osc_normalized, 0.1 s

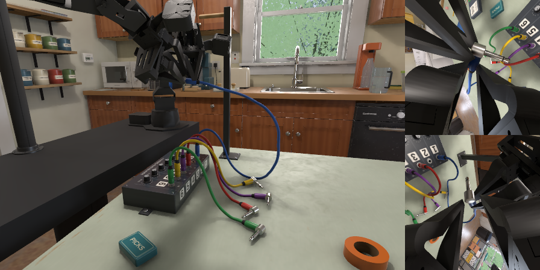R 403 -10 282, 29 74 -60, -13 66 74, 26. L 421 14 273, 44 -65 -62, -27 57 -78, 12. Camera 646 -494 295, -37 89 -27, 93 38 -2

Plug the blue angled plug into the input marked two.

[0.000, 0.003, -0.003, 0.001, -0.001, 0.005, 0.23, 0.000, 0.000, 0.000, 0.000, 0.000, 0.000, 0.94]
